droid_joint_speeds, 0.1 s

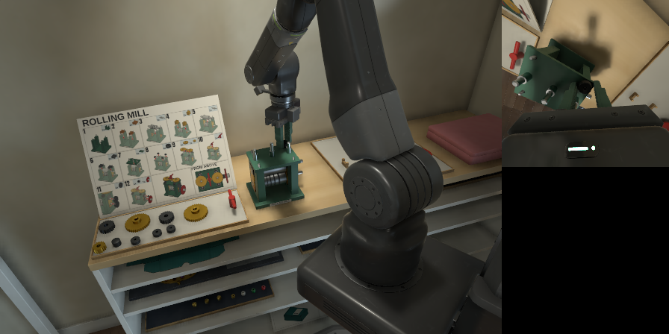R joints 15 35 100 0 46 -22, 454 -174 150, 0 0 -100, 11 -99 0, 31. Torso joints 478. Camera -110 457 629, 63 -55 -55, -70 -71 -9

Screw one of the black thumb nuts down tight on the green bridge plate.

[-0.01, 0.00, 0.00, -0.01, 0.01, -2.18, 0.72, 0.000]
